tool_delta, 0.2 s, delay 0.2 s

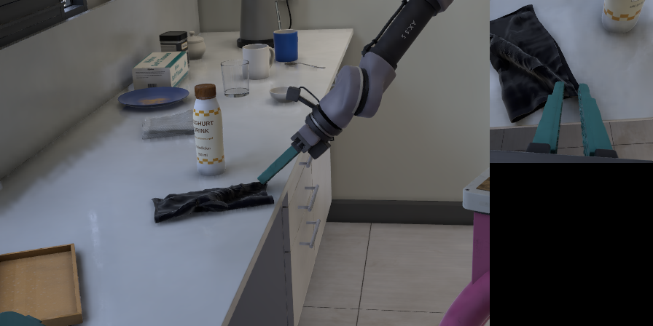R 8 548 1493, -73 68 11, 31 18 93, 18. Camera 1394, -2 33 94, 100 6 0

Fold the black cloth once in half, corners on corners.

R524494484500500498522
